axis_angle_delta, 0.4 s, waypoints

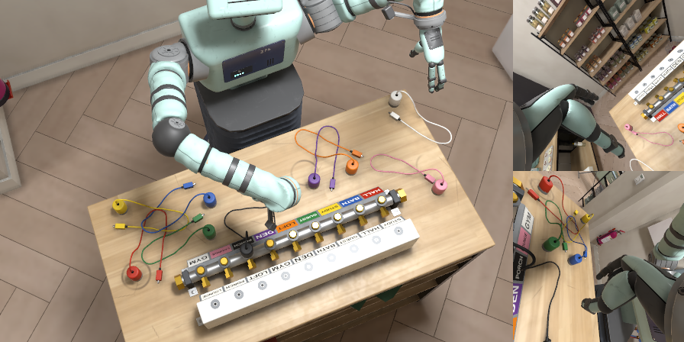R 456 -145 182, -16 17 -97, -73 -68 0, 27, tips 13 13 104, 13 69 105, 5 37 62. L 442 289 490, 0 0 -100, -100 0 0, 81, tips 13 10 103, 18 -89 104, 3 -90 105. Base. Camera 970 -275 1572, -38 11 -92, 37 93 -4

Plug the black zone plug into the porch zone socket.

right position: -1.2 6.2 -5.4; rotation: 0.24 0.15 -0.96 26.5; gripper: 2.8; thumb: 0.0 -0.2 0.0; index: 0.0 -0.1 0.0; middle: 0.0 0.0 0.1
left position: 0.0 0.0 0.0
base: 0.0 0.0 0.0
